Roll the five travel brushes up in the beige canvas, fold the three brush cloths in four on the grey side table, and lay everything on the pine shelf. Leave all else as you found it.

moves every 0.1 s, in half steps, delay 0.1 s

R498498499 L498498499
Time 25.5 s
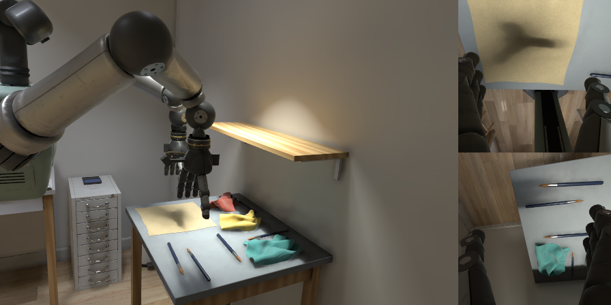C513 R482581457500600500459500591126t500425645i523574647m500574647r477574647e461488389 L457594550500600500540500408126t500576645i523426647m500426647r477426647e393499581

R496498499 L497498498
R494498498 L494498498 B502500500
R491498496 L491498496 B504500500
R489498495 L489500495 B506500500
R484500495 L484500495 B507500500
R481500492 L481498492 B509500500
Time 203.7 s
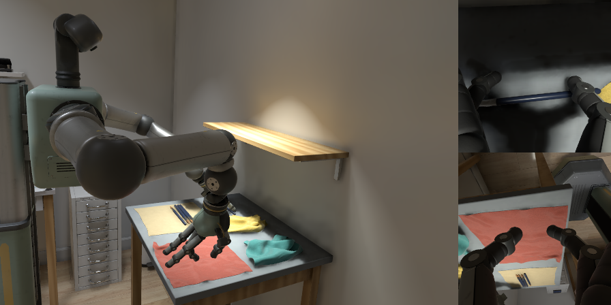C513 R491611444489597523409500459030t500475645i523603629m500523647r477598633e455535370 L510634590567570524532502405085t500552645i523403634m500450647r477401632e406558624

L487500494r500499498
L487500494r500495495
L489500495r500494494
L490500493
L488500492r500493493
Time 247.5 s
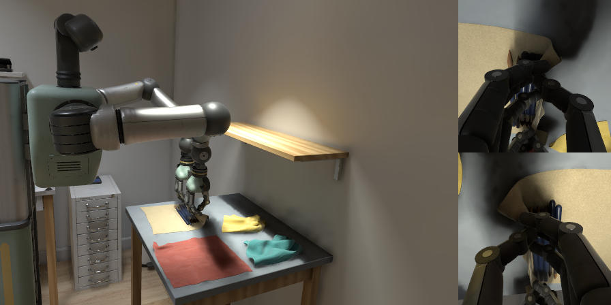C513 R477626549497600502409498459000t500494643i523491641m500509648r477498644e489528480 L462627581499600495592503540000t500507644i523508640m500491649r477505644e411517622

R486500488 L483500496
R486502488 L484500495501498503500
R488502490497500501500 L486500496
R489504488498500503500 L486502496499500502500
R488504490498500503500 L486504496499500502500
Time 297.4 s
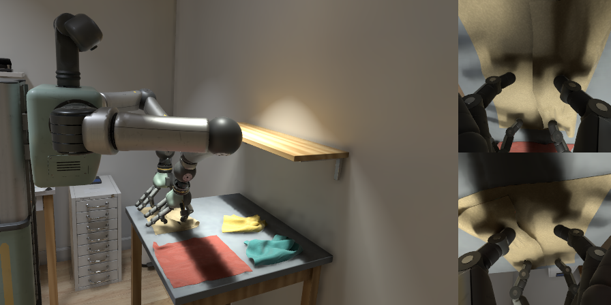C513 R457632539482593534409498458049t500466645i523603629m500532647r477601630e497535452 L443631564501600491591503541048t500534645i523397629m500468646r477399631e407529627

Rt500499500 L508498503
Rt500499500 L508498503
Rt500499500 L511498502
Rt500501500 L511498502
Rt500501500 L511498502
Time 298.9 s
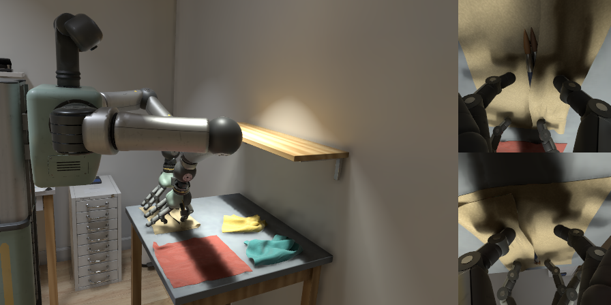C513 R457632539482593534409498458049t500466645i523603629m500532647r477601630e497535452 L448631566501600491591503541048t500533645i523397629m500468646r477399631e408528626

R501486496 L499490497
R501484496 L496488495
R502486494 L494492494
R503488492 L496496492
R501488491 L495496489
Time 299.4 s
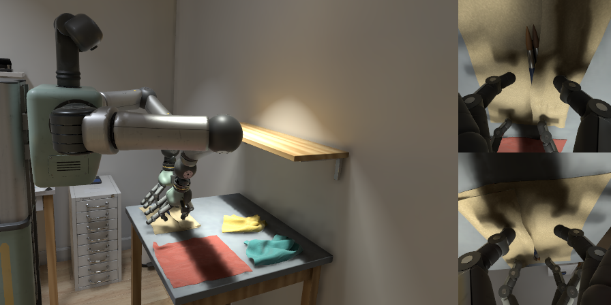C513 R458629538482593534409498458049t500466645i523603629m500532647r477601630e497533451 L448629565502599490591502541048t500534645i523397629m500468646r477399631e408527626

R502490489 L493498486
R502492487 L490498482
R503492485 L489498481
R503492485 L490498482
R503492485 L492500480
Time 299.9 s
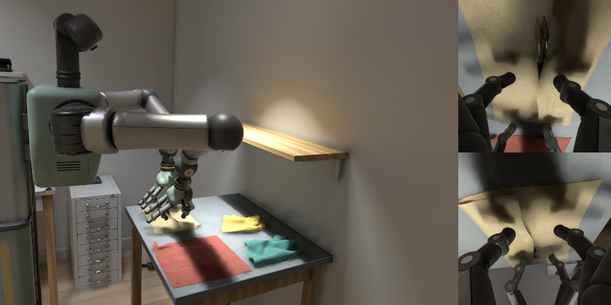C513 R459627535482593533409498458049t500466645i523603629m500532647r477601630e497532447 L446629561502600490591502541048t500534645i523397629m500468646r477399631e409527625

R502494482 L493500481
R503494481 L494498484
R502494482 L495498489
R501494484 L496500492
R501494484 L499504494
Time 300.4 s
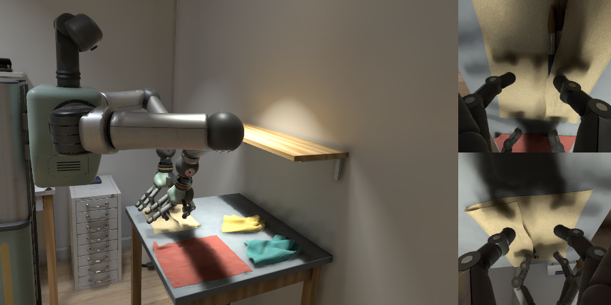C513 R460625531482592534409498458049t500466645i523603629m500532647r477601630e497530443 L444629557502600490591502541048t500534645i523397629m500468646r477399631e412528624

R501496484 L501506496
R501496484 L499508497
R499496483 L498508499
R499496487 L502504501
R498496492 L506500502
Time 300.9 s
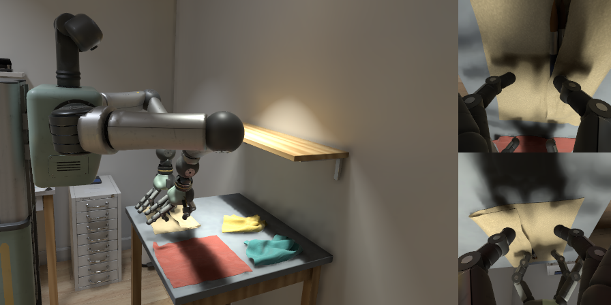C513 R460624527482593534409498458049t500466645i523603629m500532647r477601630e497530438 L445631557502600490591503541048t500534645i523397629m500468646r477399631e413529623

R500496493 L511500505
R499498494 L513500506
R498498496 L516498505
R498498496 L516498505
L513498506e505490496
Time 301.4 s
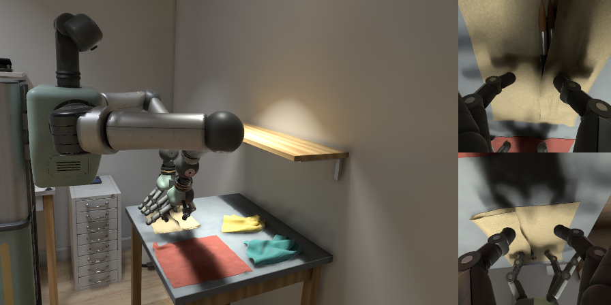C513 R460624525482593534409498458049t500466645i523603629m500532647r477601630e496530436 L447631558502599490591503541048t500534645i523397629m500468646r477399631e413529623

L511498505e505490496
R498500499 L511498505e502500497
Re499498504 L508500505e501504498
L507498504
L506498502
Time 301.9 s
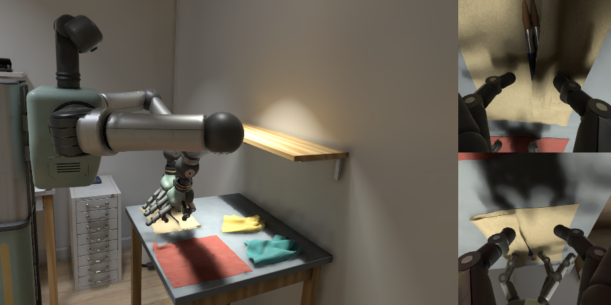C513 R460624525482593533409498458049t500466645i523603629m500532647r477601630e496530436 L451631560501599490591503541048t500533645i523397629m500468646r477399631e414528622

hold
hold
hold
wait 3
R497498501
Lt500501500
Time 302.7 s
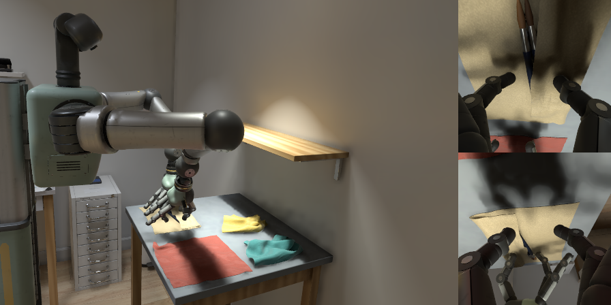C513 R460624525482593534409498458049t500466645i523603629m500532647r477601630e496529436 L452631560502600490591502541048t500533645i523397629m500468646r477399631e414528622

hold
hold
R505498496497500498500 L498496499
R513496494492500497500 L498492499
R519494493489500495500 L499488502
R524494492487500494500 L499486502
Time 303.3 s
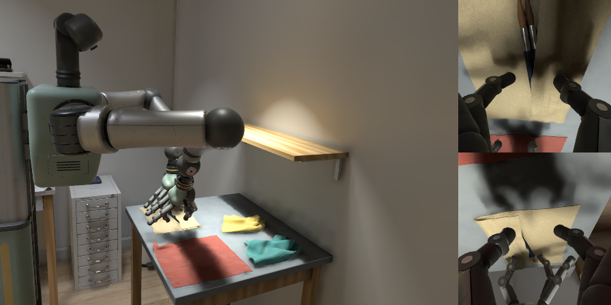C513 R462623524483594530409497458049t500466645i523603629m500532647r477601630e496528438 L452630560502600490591503541048t500534645i523397629m500468646r477399631e414528622

R528496490487500494500 L498484499
R529496488487500494500 L499484497
R530496486486500493500 L501486498
R530496486486500493500 L502488501
R530498486484500495500 L507488504502500501500
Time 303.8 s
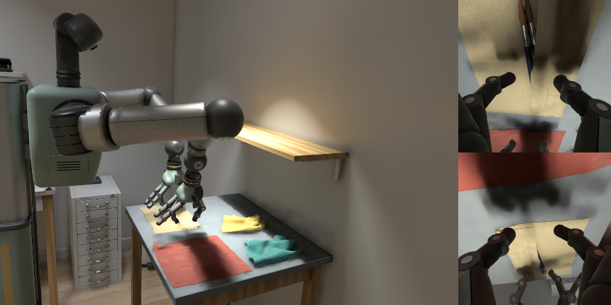C513 R471623521489598518409497459049t500466645i523603629m500532647r477601630e496523443 L453627560502599490591502541048t500534645i523397629m500468646r477399631e413526622

R535498487486500493500 L514486504505500503500
R535498487486500493500 L520486506507500504500
R534498484487500494500 L525488509507500504500
R532498485486500496500 L527490510507502504500
R528498487489500495500 L525492509508502503500
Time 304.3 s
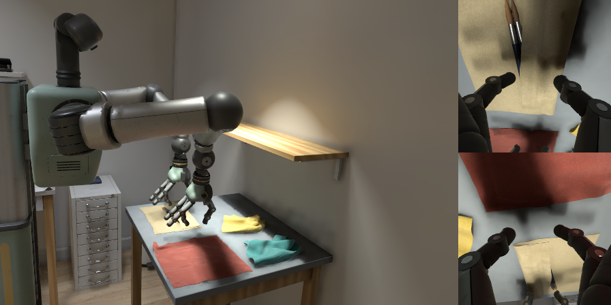C513 R480622517494600505409497459049t500466645i523603629m500532647r477601630e495519448 L458624562498600495591504541048t500534645i523397629m500468646r477399631e416523619

R523498491491500496500 L521492509506500502500
R515498491492500497500 L514494507
R508498496 L506496502502500501500
hold
L498498499
